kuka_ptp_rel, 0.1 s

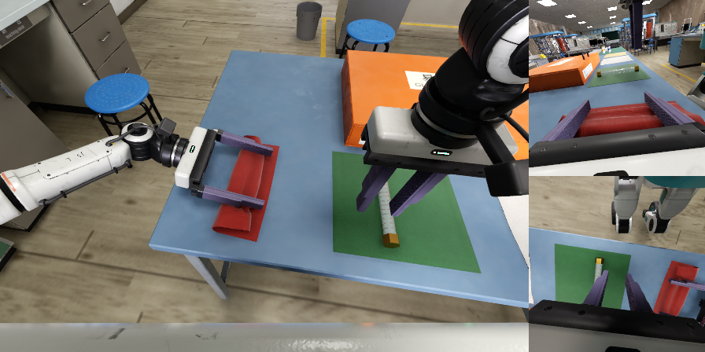R joints 94 51 -82 132 -81 96 -90, 325 -178 122, 1 0 -100, 15 99 0, 40. L joints 52 40 -74 81 -37 56 -97, 446 4 28, -14 -96 -26, -99 15 0, 127. Torso joints 301. Base. Head 0 55. Camera 142 0 459, 57 0 -82, 0 -100 0

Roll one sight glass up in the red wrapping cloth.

L: PTP_REL {A1 -0.03, A2 -0.07, A3 0.01, A4 -0.13, A5 0.00, A6 0.05, A7 -0.06}
L: GRIP(127.9)
